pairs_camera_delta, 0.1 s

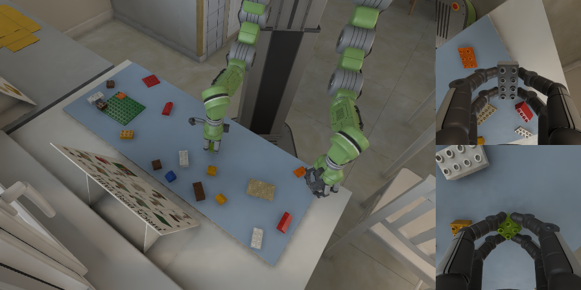R -20 4 1067, -6 59 81, 17 -79 59, 4, tips 20 -9 145, 18 11 145, -18 10 146, -18 -11 146. L 336 137 945, -5 58 82, 40 76 -51, 24, tips 19 19 146, 18 -21 146, -18 -21 146, -18 20 146. Base. Camera 919, 6 -58 -81

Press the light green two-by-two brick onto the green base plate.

R: position x=+19 y=-6 z=-29 rotation rx=+0.3 ry=-3.2 rz=-4.6 grip=-4 thumb thumb_x=-1 thumb_y=+19 thumb_z=-11 index index_x=+0 index_y=-29 index_z=-17 middle middle_x=+0 middle_y=-29 middle_z=-18 ring ring_x=+0 ring_y=+30 ring_z=-17 | L: position x=+0 y=+0 z=+0 grip=-15 thumb thumb_x=+0 thumb_y=-30 thumb_z=-15 index index_x=+1 index_y=+45 index_z=-29 middle middle_x=+1 middle_y=+44 middle_z=-27 ring ring_x=+1 ring_y=-41 ring_z=-23 | base forward=+0 left=+0 turn_left=+0.0
